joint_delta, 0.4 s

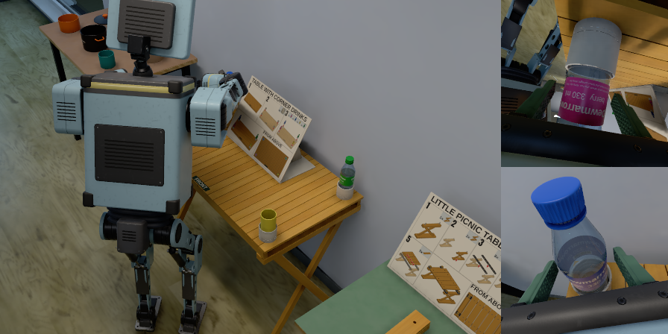R joints 105 8 -117 54 -150 66 -70, 750 -187 830, 75 -44 -49, -51 -86 1, 83. L joints 94 25 -91 60 -44 88 71, 474 89 829, -62 -59 -51, 69 -72 -1, 83. Torso joints 417. Base. Camera -1535 -624 2251, 77 11 -63, 14 -99 -1

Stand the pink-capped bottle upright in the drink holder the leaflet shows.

R507507500526499516507499 L505501501495501508499499 B500500500
